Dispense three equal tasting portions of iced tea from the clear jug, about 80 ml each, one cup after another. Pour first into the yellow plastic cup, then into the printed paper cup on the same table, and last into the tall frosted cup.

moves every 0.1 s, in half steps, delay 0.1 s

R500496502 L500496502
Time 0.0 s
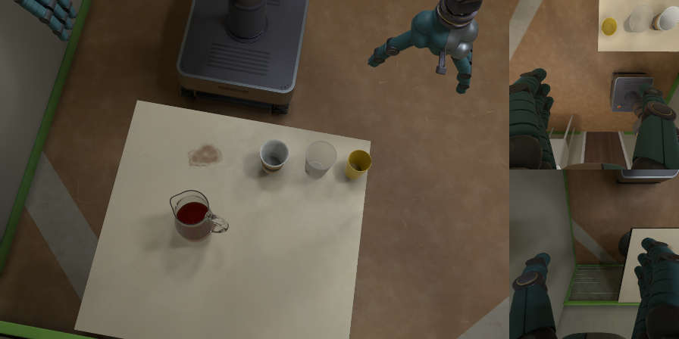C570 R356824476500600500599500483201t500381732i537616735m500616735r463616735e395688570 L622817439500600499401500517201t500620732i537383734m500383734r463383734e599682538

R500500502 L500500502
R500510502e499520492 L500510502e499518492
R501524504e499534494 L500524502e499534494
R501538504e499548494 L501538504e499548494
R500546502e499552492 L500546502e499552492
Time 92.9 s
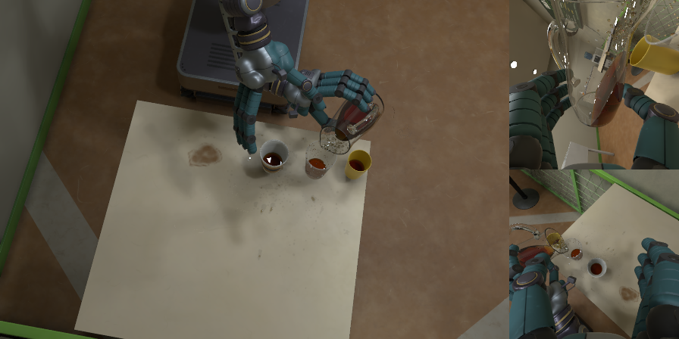C570 R532845411533574442413500450201t500381732i537616735m500616735r463616735e489716553 L593880435591496459490594468110t500573732i537440735m500435734r463438734e495780510

R496488503 L498480502496500501500e491500506
R497480505500502500500 L498470502496502501500e478494516
R495472505 L494462503496504503500e481484518
R491462508500502500500 L492448501494504503500
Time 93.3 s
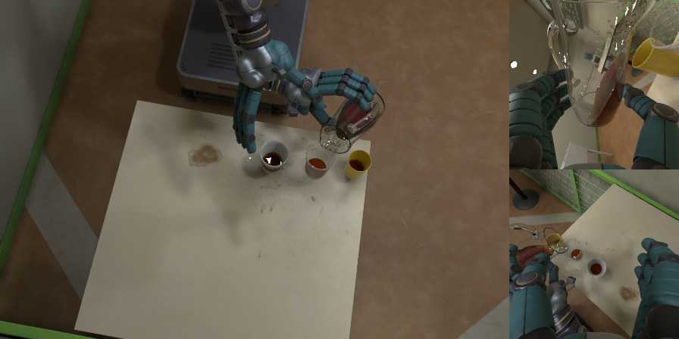C570 R532842411533574442413500451201t500381732i537616735m500616735r463616735e491715555 L593876435591496458489594467110t500573732i537440735m500435734r463438734e492778513

R483454507 L485440496490506504500
R471446511500502500500e506488523 L478432490489508504500
R460440513500504500500e501484528 L467428483485510507500
R445436520e489478530 L451430476483512507500
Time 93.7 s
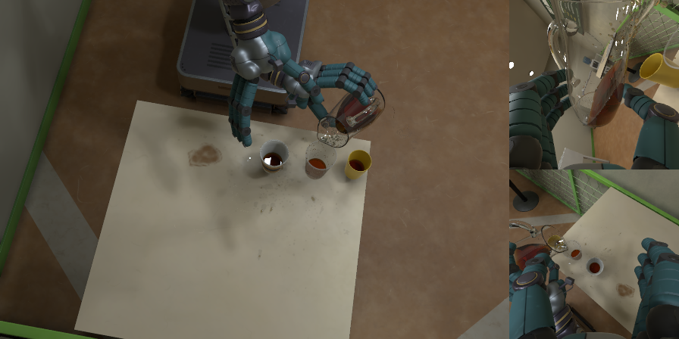C570 R527832412532574441412500452201t500381732i537617735m500616735r463616735e491711561 L589864432588496453483591461110t500573732i537440735m500435734r463438734e491767518

R431438524500504500500e477474530 L440440468481514509500
R419444526500504500500e468474528 L431454463479516510500
R415450525500504500500e464478526 L430464459479516510500
R413458525 L426474458482518511500
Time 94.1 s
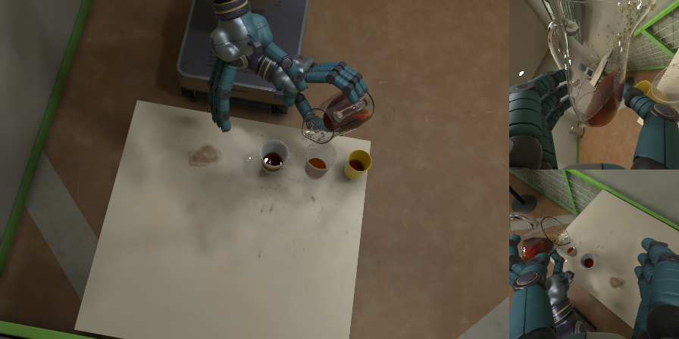C570 R512821417530574440411500455201t500381732i537617735m500616735r463617735e483704569 L575855424583496444472583452110t500573732i537440735m500435734r463438734e487761524

R411462527502502500500 L426480456482518513500
R410468530502504500500 L424488456482518513500
R410470530 L424494456484518513500
R410476530500504502500 L426500458486518515500
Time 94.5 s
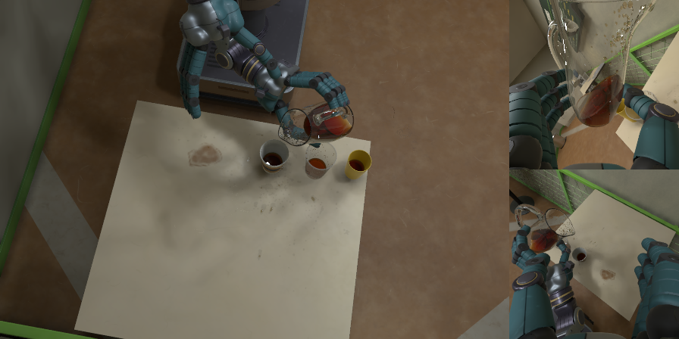C570 R493815422530574439410500456201t500381732i537616735m500616735r463616735e472699576 L559854414576496435458574447110t500573732i537440735m500435734r463438734e484761527

R409478528e466490516 L428500458486516515500
R412480529502502502500 L428504458488516514500
R414484529502502500500 L427510456489516516500
R413486527 L427512456489518516500e486524500
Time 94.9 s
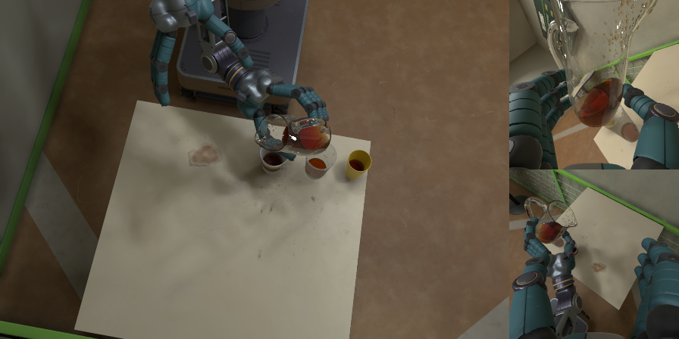C570 R475811427528574439409500458201t500381732i537616735m500616735r463616735e462697581 L543856404569497428446564445110t500573732i537440735m500435734r463438734e482764527

R413488527502504502500 L427512456491518516500
R414490529 L428516458491518516500
R418492528 L430516459491516518500
R415494527500502500500e470502503 L432520459493516517500
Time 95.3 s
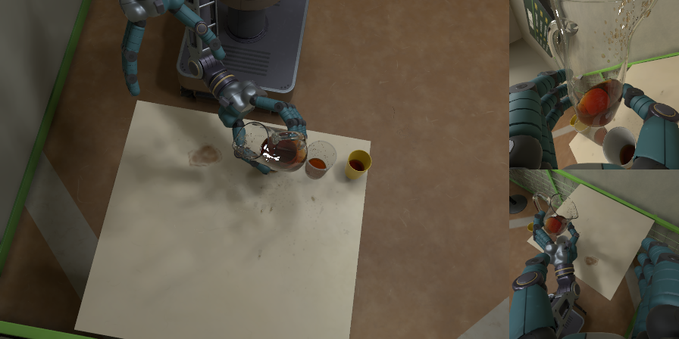C570 R457810433527574439409500460201t500381732i537616735m500616735r463616735e453695586 L528861395562499421433552447110t500573732i537440735m500435734r463438734e480770527

R417496526500504500500e474502500 L432522457495516517500
R420498528 L434524457495516519500
R420500528502504502500 L432524459495518519500
R421502526 L432526459497518519500
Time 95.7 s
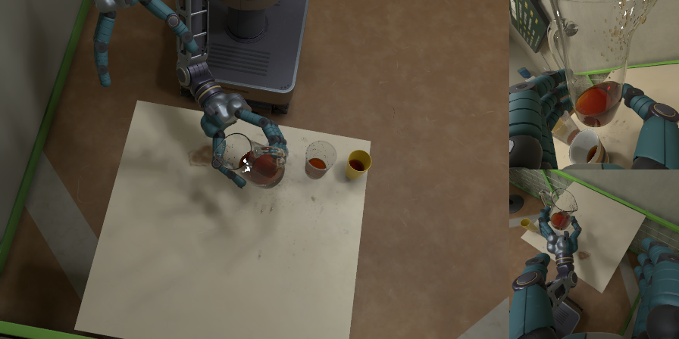C570 R441810437527574438408500461201t500381732i537616735m500616735r463616735e447695588 L514867386555502417424542451110t500573732i537440735m500435734r463438734e479774525

R423504525 L434528460497516517500
R423508525500502502500 L436530458497516517500
R423510525500504502500 L434532461499516518500e500538488
R425512527 L436532460499518518500
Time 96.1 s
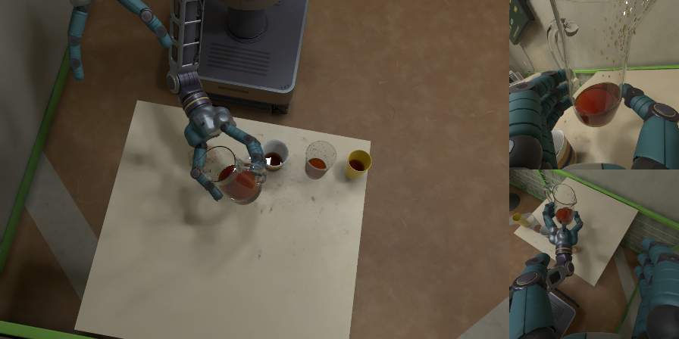C570 R424812442525574438407500462201t500381732i537616735m500616735r463616735e439696590 L500874377547506412415531457110t500573732i537440735m500435734r463438734e479781522

R427514527500504500500e484510480 L437534462499518518500
R427518525500504500500 L441538461501516518500
R431522522500504502500 L439540462503516518500
R435526521500504502500 L445542465503516518500
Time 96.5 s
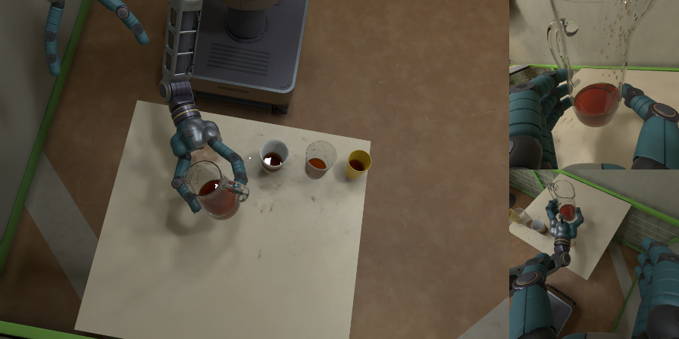C570 R406817447524574437407500465201t500381732i537617735m500616735r463617735e433698589 L484885367536512408408518466110t500573732i537440735m500435734r463438734e481792519

R439530523500504502500 L448542468503516518500
R447534521500504500500 L455540471503516516500
R456536518500504500500 L461538476502514514500
R464538514 L469536483502514512500
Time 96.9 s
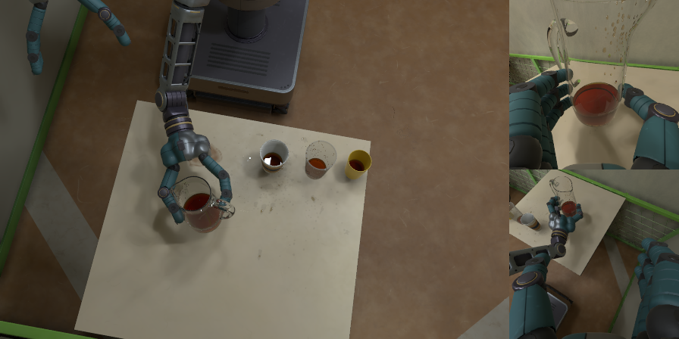C570 R394825451523574437406500466201t500381732i537617735m500616735r463616735e428700585 L474896361527517405404508474110t500573732i537440735m500434735r463437734e483801515

R471538511500504502500 L477534486502512512500
R481534509500506502500 L484528491504510510500e507528493
R489532508 L491524493503508508500
R495528507 L496516499
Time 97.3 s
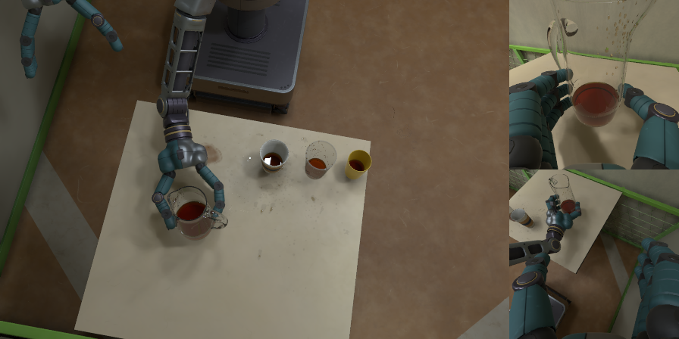C570 R389833452521574436405500469201t500381732i537617735m500616735r463616735e426703581 L469904358520521404402501480110t500573732i537439735m500434735r463437734e484806514

R499522506 L500510500501504504500
R501512504 L500504502
R503504504500502500500
L503496504
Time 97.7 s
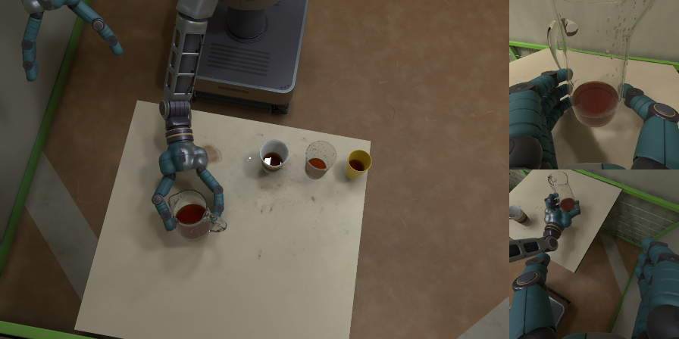C570 R388838452521574436405500469201t500381732i537616735m500616735r463616735e425704579 L469907358518522404402500481110t500572732i537439735m500434735r463437734e485808513

hold
hold
hold
hold
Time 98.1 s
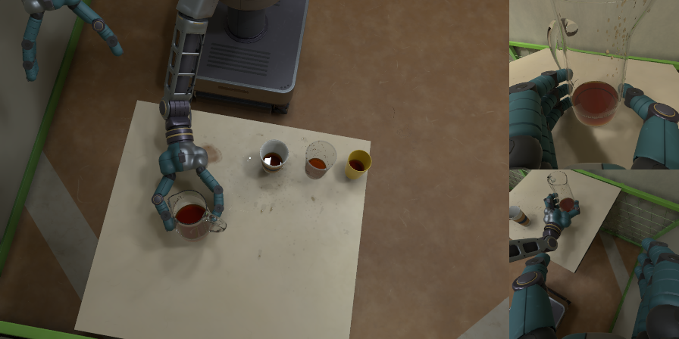C570 R388838453521574436405500470201t500381732i537616735m500616735r463616735e425704579 L469907358518522404402500481110t500573732i537439735m500434735r463437734e485808513

R504494501e509506482
R507494503
hold
hold
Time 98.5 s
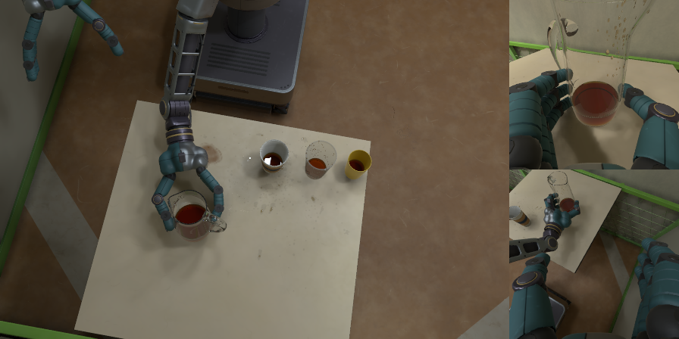C570 R389838453521574436405500470201t500381732i537616735m500616735r463616735e426704578 L469907358518522404402500481110t500573732i537439735m500434735r463437734e485808513

R502496502
hold
hold
hold
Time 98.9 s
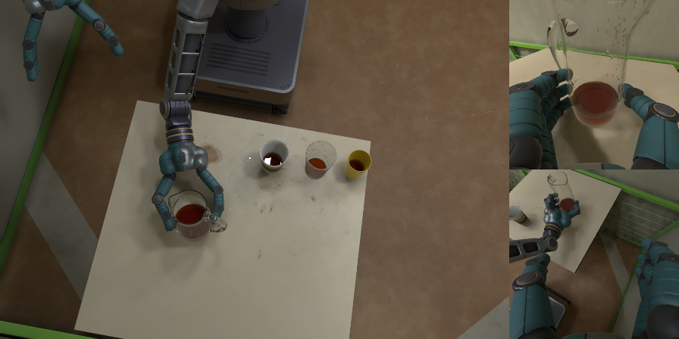C570 R389838452521574436405500470201t500381732i537616735m500616735r463616735e426704578 L469907358518522404402500481110t500573732i537439735m500434735r463437734e485808513

hold
hold
L502498502500500500500t500468496i500515498m500514499r500515499
Lt500487500i500506500m500506500r500506500
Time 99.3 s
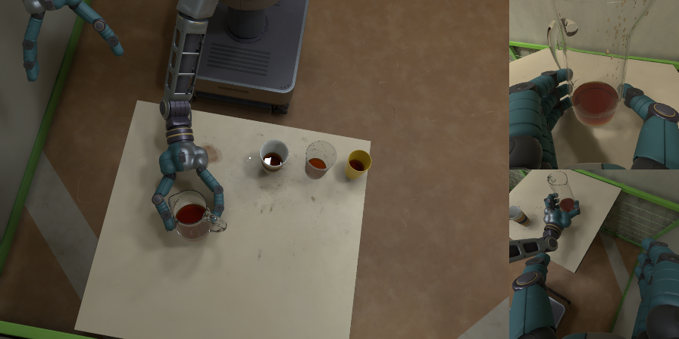C570 R389838453521574436405500470201t500381732i537616735m500616735r463616735e426704578 L469907358518522404402500481110t500573732i537439735m500434735r463437734e485808513

Lt500501500i500499500m500499500r500499500
Lt500501500i500499500m500499500r500499500
Lt500502500i500499500m500498500r500499500
Lt500502500i500498500m500498500r500498500
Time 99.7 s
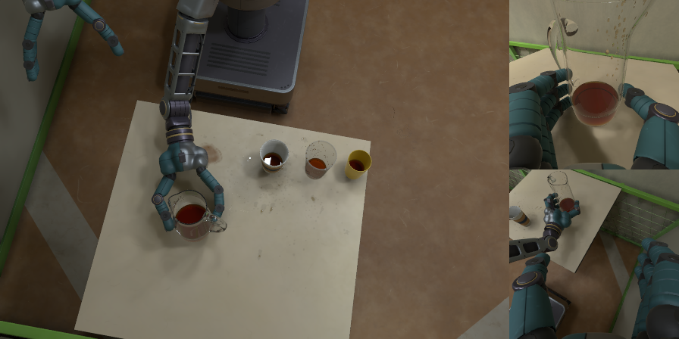C570 R389838453521574436405500470201t500381732i537616735m500616735r463616735e426704578 L469907358518522404402500481114t500575732i537437735m500432735r463435734e485808513

Lt500504500i500495500m500495500r500495500
Lt500510500i500483499m500490500r500486500
Lt500514500i500480500m500486500r500482500
Lt500514500i500481500m500485500r500483500
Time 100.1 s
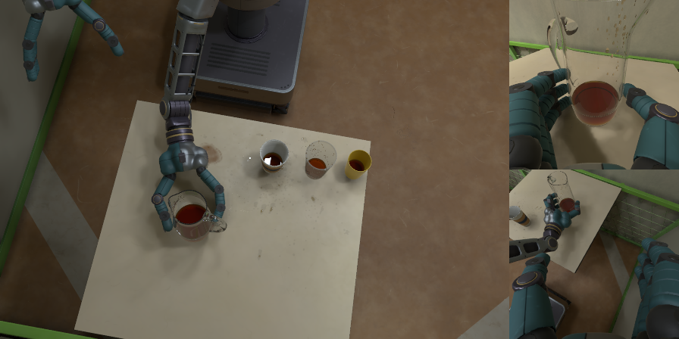C570 R389838453521574436405500470201t500381732i537616735m500616735r463616735e426704578 L469907358518522404402500481126t500581732i537428735m500426735r463427735e485808513

Lt500508500
Lt500502500
hold
hold
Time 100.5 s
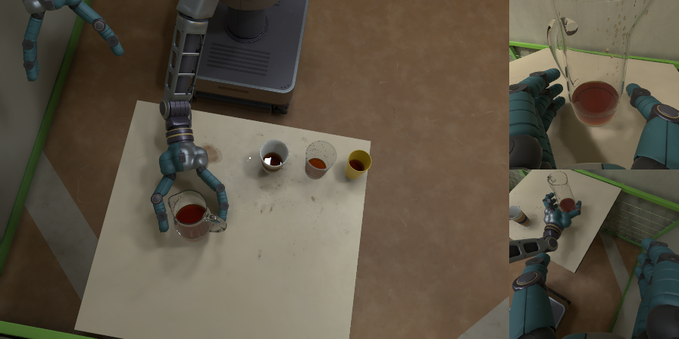C570 R389838453521574436405500470201t500381732i537616735m500616735r463616735e426704578 L469907358518522404402500481147t500589732i537413735m500413735r463414735e485808513

hold
L501492506
L500488512
L498478523
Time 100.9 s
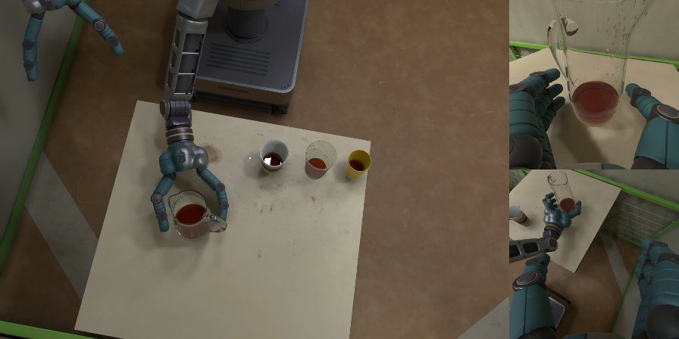C570 R389838452521574436405500470201t500381732i537616735m500616735r463616735e426704578 L469907358518522404402500482147t500589732i537413735m500413735r463414735e485808513

L498468533
L495454543
L493444552
L490432561e475426535
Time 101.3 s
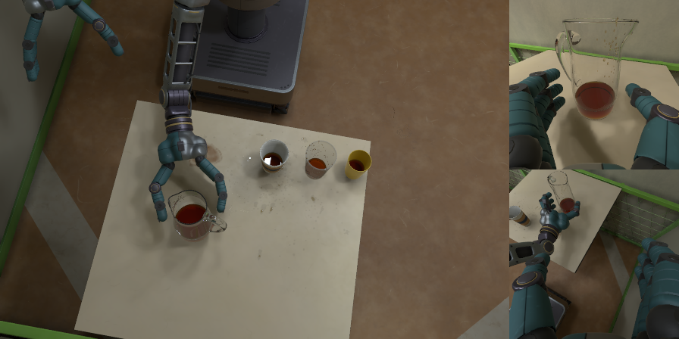C570 R389838452521574436405500469201t500381732i537616735m500616735r463616735e426704578 L467900366517522404402500483147t500589732i537413735m500413735r463414735e482799516

L491426564e477420541
L489420567e481418542
L491420564e487422541
L490420563e489426542
